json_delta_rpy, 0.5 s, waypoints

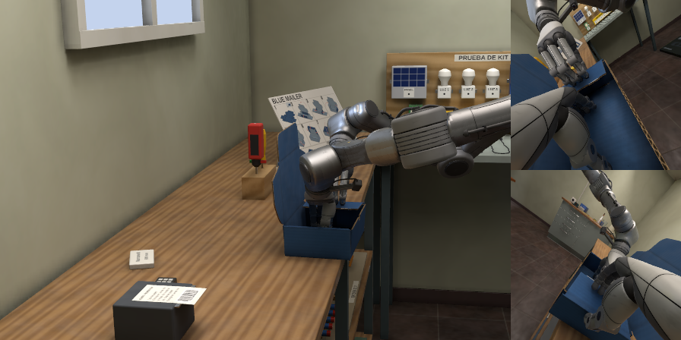R 625 -65 81, 2 24 -97, 5 97 24, 42, tips 14 20 134, 25 80 132, 6 78 132, -11 81 132. L 651 52 17, 2 -2 -100, -13 99 -2, 102, tips 10 4 134, 25 -112 135, 5 -115 136, -11 -113 132. Base. Camera 423 1776 566, 22 -95 -21, -98 -22 -3

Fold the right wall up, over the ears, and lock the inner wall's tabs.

{"right": {"position": {"x": 5.3, "y": 1.5, "z": -3.5}, "rotation": {"roll": 3.9, "pitch": 0.1, "yaw": 0.1}, "grip": 0.22, "thumb": {"thumb_x": 1.7, "thumb_y": 21.1, "thumb_z": -4.6}, "index": {"index_x": -0.4, "index_y": -7.0, "index_z": 1.1}, "middle": {"middle_x": 0.3, "middle_y": -3.3, "middle_z": 1.7}, "ring": {"ring_x": 0.0, "ring_y": -5.3, "ring_z": 0.0}}, "left": {"position": {"x": 6.2, "y": 1.3, "z": -4.4}, "rotation": {"roll": -0.2, "pitch": 0.9, "yaw": 0.1}, "grip": 0.94, "thumb": {"thumb_x": 0.2, "thumb_y": 0.4, "thumb_z": -0.3}, "index": {"index_x": -0.1, "index_y": 0.2, "index_z": 0.5}, "middle": {"middle_x": 2.1, "middle_y": 10.0, "middle_z": -0.5}, "ring": {"ring_x": 0.1, "ring_y": -0.1, "ring_z": 0.0}}, "base": {"forward": 0.0, "left": 0.3, "turn_left": 0.1}}
